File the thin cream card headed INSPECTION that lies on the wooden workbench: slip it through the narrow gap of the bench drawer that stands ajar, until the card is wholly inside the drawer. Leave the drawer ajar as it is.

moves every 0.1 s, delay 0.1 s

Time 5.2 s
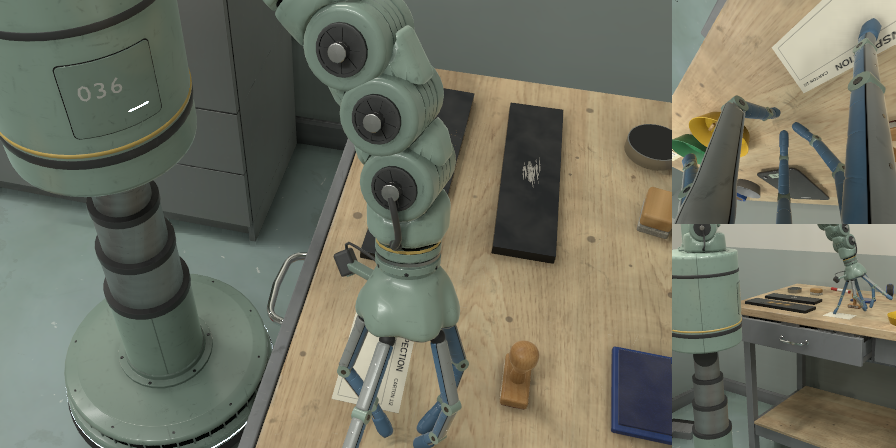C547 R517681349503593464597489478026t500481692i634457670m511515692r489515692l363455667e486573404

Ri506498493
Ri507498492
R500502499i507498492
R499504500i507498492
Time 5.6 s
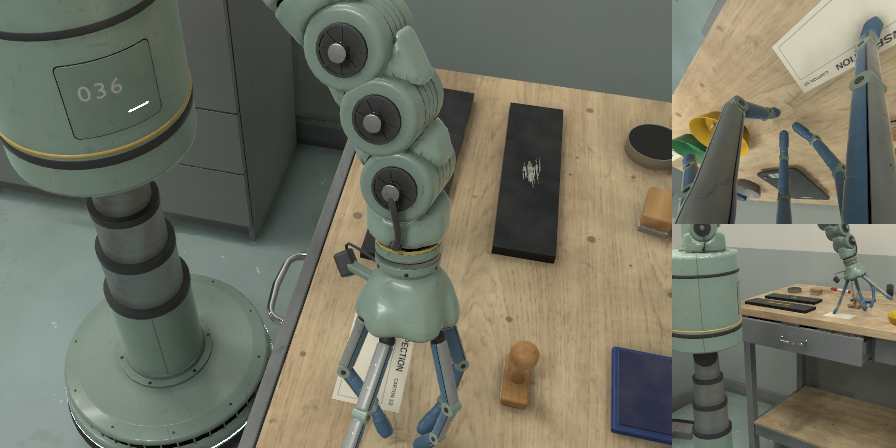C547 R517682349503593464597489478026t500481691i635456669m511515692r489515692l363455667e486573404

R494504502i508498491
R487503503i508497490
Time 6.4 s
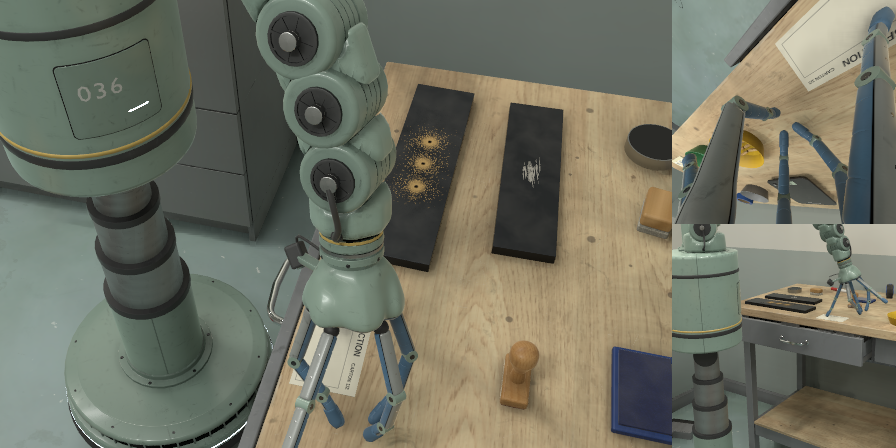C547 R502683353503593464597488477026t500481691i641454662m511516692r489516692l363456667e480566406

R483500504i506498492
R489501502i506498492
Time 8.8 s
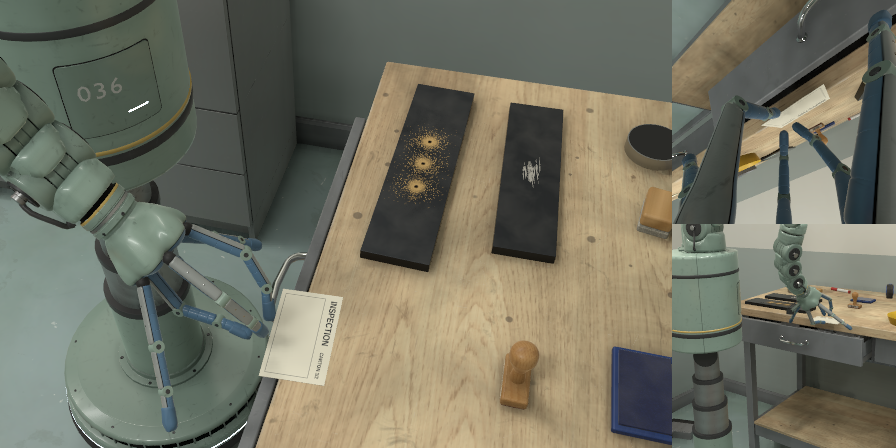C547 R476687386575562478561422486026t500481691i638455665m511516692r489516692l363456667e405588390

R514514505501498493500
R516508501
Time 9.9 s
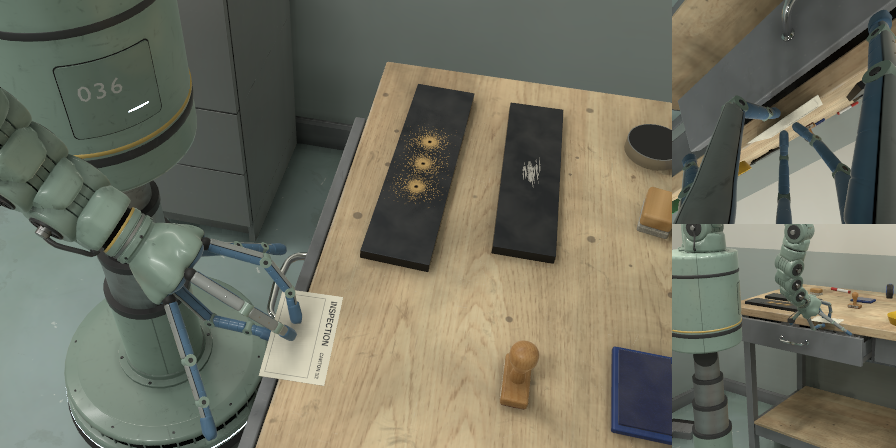C547 R484690387579557480556418486025t500482691i638455665m511515692r489515692l363456667e411595389

Rt500505500m497495500r503495500
Rt500505500m497495500r503495500
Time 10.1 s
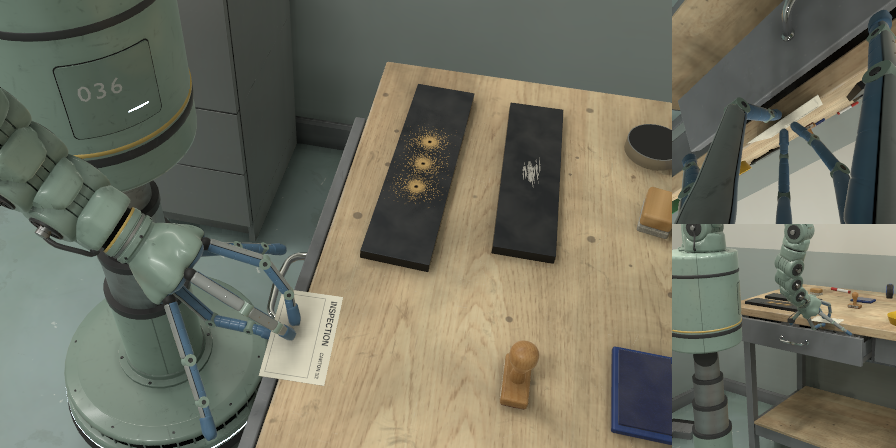C547 R484690387579557480556418486017t500486691i638455665m509512692r491512692l363456667e411595389

Rt500505500m497495500r503495500
Rt500505500m497495500r503495500
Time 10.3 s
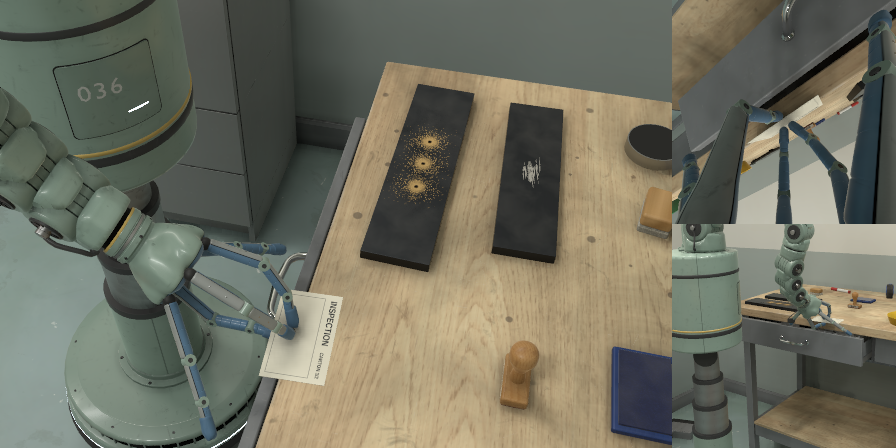C547 R484690387579557480556418486010t500489691i638455665m506509692r494509692l363456667e411595389

Rt500505500m497495500r503495500
Rt500505500m496495500r504495500
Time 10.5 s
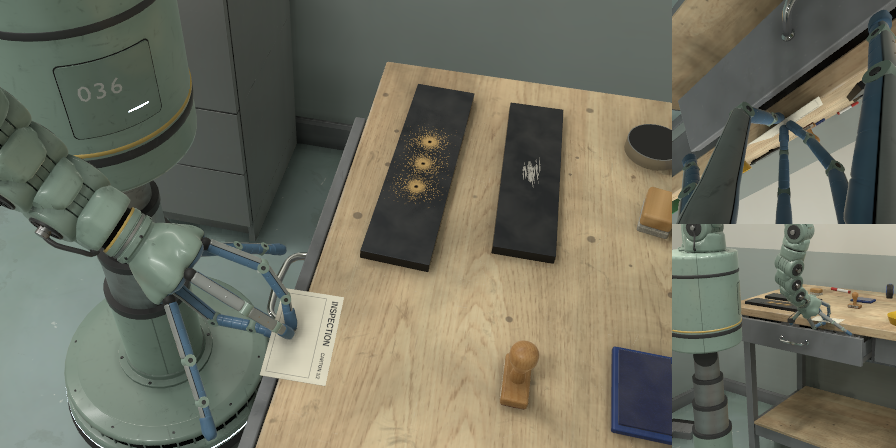C547 R484690387579557480556418486005t500491692i638455665m505507692r495507692l363456667e411595389

Rt500502499m498497498r502497498
Rt500507496i497501503m495494496r505494496l501500500
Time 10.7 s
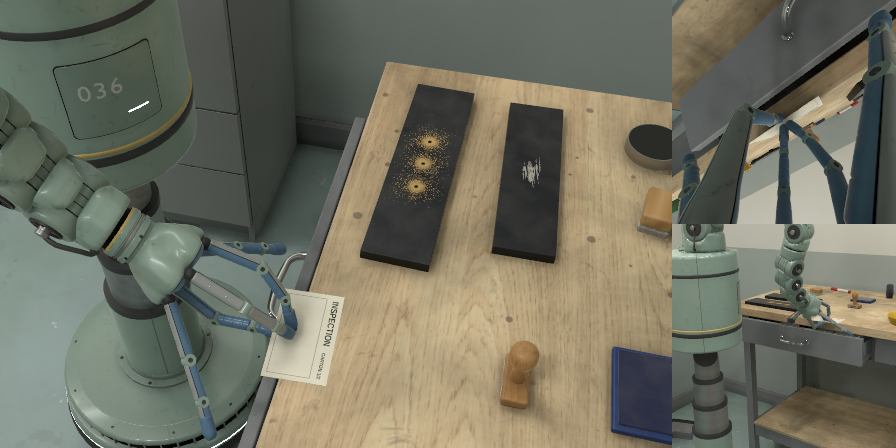C547 R484690387579557480556418486005t500492692i638455665m505507693r495507693l363456667e410595389

Rt500512494i491503508m493490494r507490494l505502504
Rt500515493m491488493r509488493l509503507
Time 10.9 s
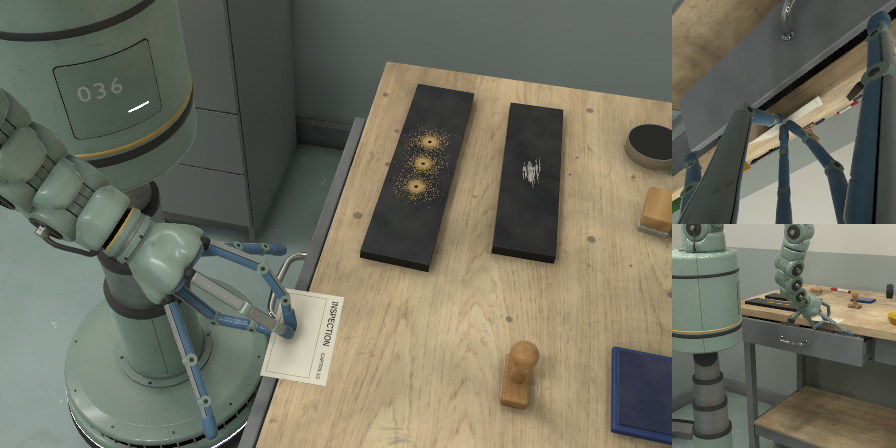C547 R484690387579557480555418486004t500493691i635456669m505507692r495507692l369458672e410595389

R499499500i491503507l507502506
R499495501i491503507m492489494l504501503
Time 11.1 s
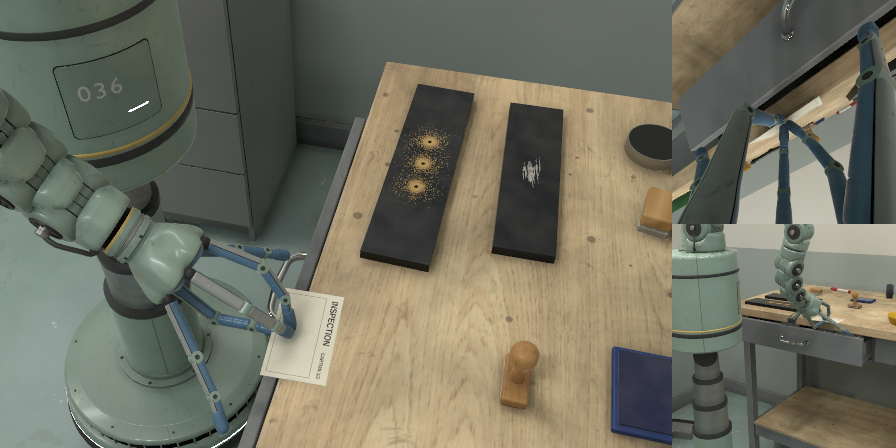C547 R484690387580557480555418486002t500493691i629458674m504506691r496506691l378460680e410595389

R498490501i491503507l501500501
R496481501501500503500i490503506r508489495l501500501
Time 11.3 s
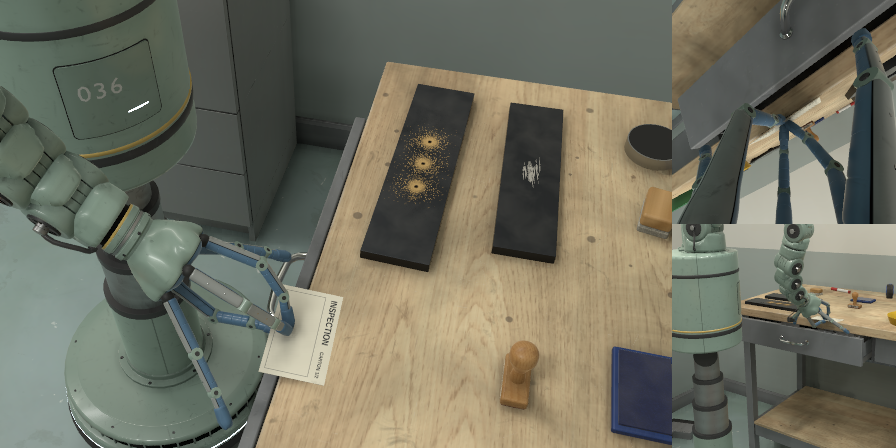C547 R483688387579557479555418486000t500495690i623460679m504506691r496506691l380461681e410593389

R493474501502500505500t500511495i490503506
R489472503503499509500i491503506l501500501
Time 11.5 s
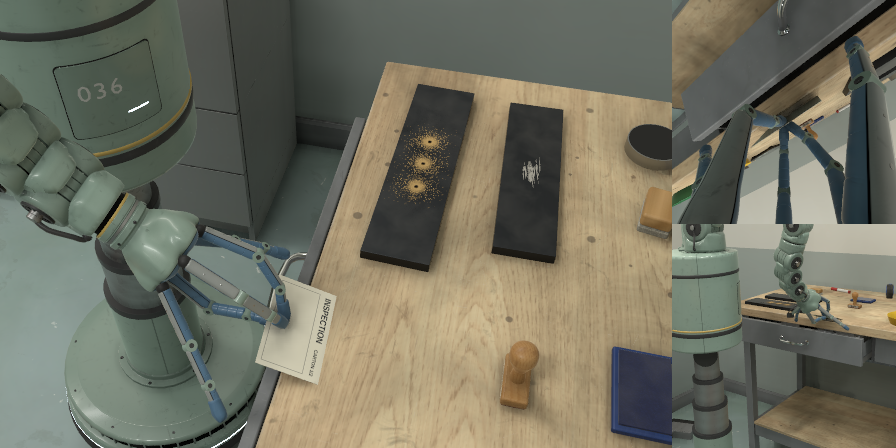C547 R482682387577560480558420485000t500497690i616462683m504506691r496506691l381461682e409585390

R485475504503499511500i490503505
R488483503503499510500i493502503
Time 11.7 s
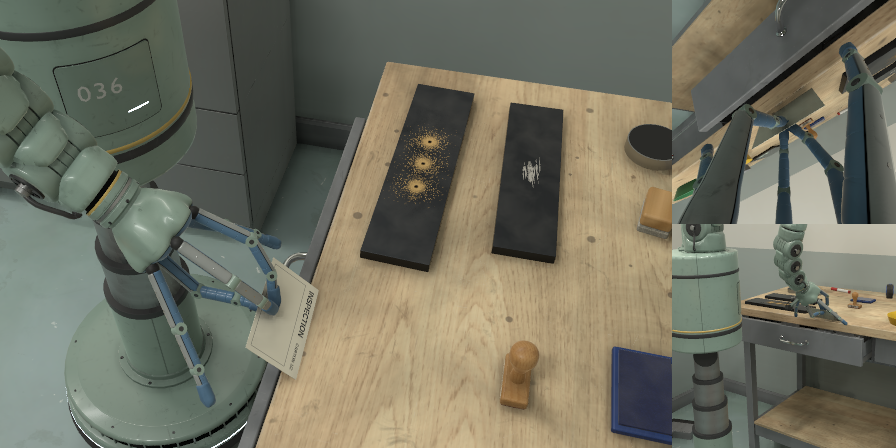C547 R479678388573565481563424484000t500497689i612464685m504506691r496506691l381461682e409580391

R492494504503499507500
R496499501i496501502l501500500
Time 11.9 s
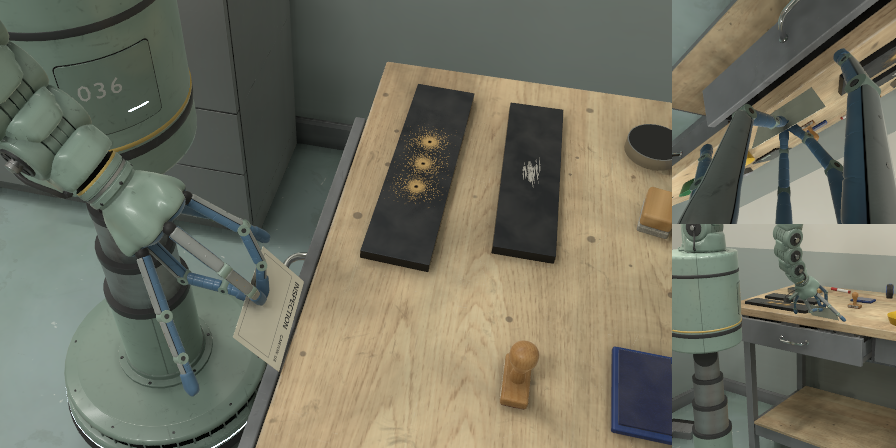C547 R476675389568571482569430482000t500497689i606465687m504506691r496506691l381461682e411569393

hold
R499500500500499501500l503501502
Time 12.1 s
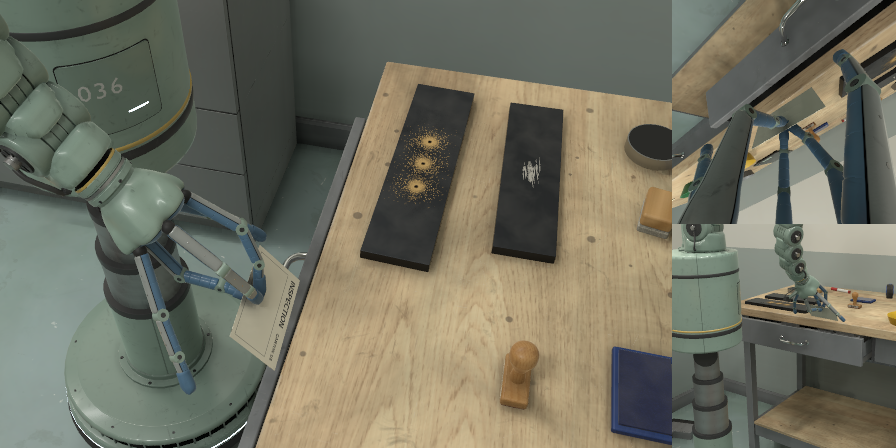C547 R475676389568571483569430482000t500497689i603466689m504506691r496506691l382462682e410569393

Rl506502504
R500501500l506502503
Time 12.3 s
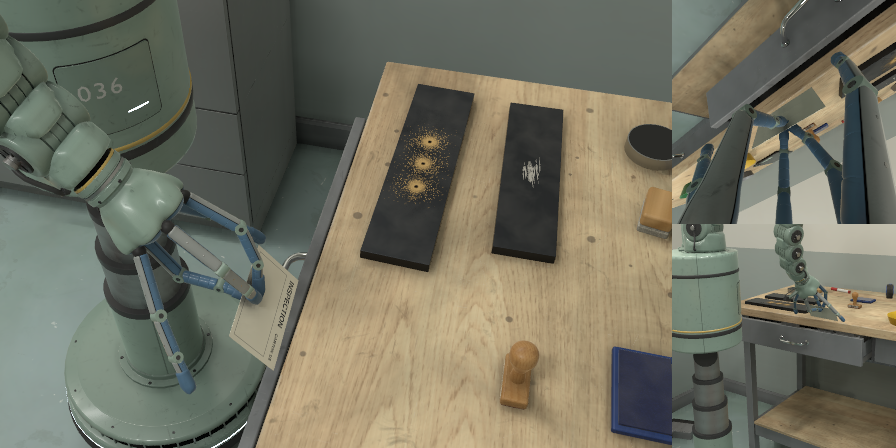C547 R475676389567572483570431483000t500497689i603467689m504506691r496506691l383462683e411569393

R499505500500501501500l502501501
R498510500501501502500l502501501
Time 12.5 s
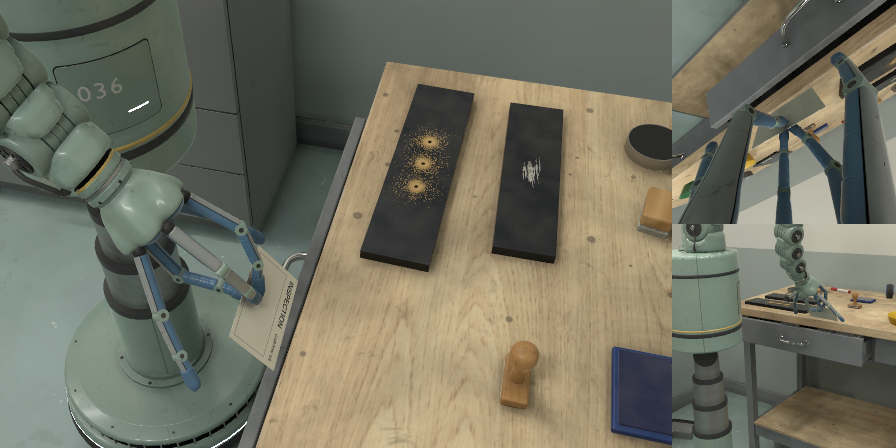C547 R475676389567572483570431482000t500497689i603467690m504506691r496506691l388464686e411569393

R498517501502500504500l504501502
R500522501502500505500l504501502
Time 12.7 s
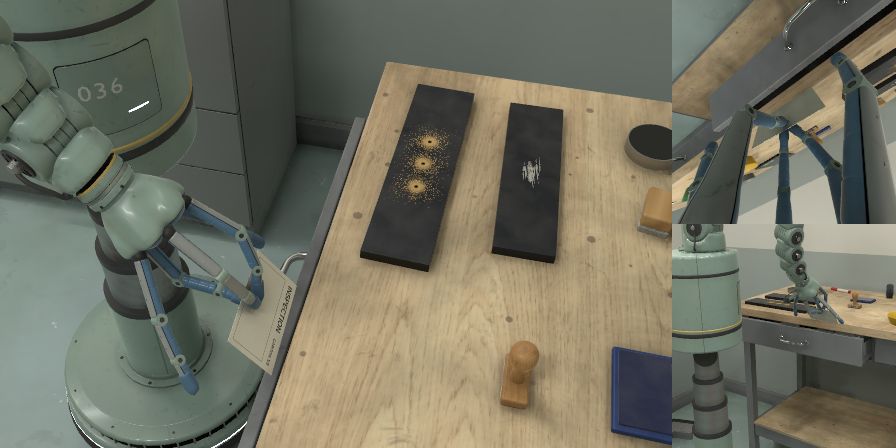C547 R474680389565574484572433481000t500497689i603467690m504506691r496506691l390464686e412571392

R505521500501501504500l503501501
R508518498l503501501
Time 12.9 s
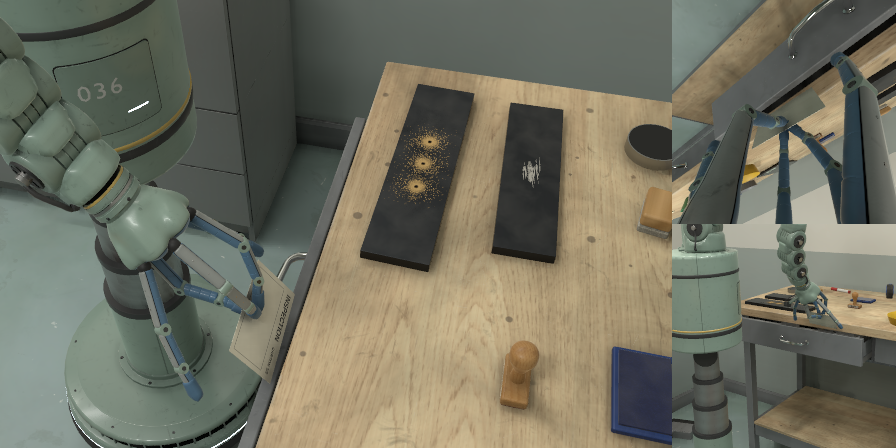C547 R475685389563576485574435480000t500497689i603467690m504506691r496506691l392465687e416575391

R510516497l503501501
R510516497l504501501
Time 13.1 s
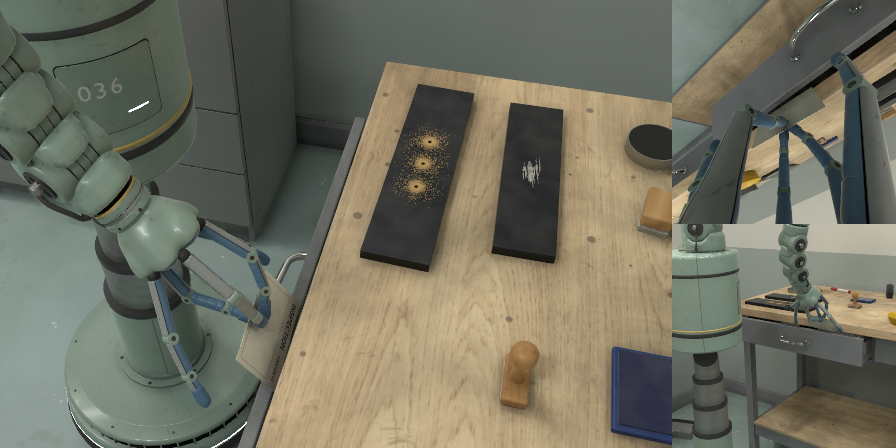C547 R477689389563576485574435480000t500497689i603467690m504506691r496506691l394466688e419578390

R509515497l503501501
R508513498
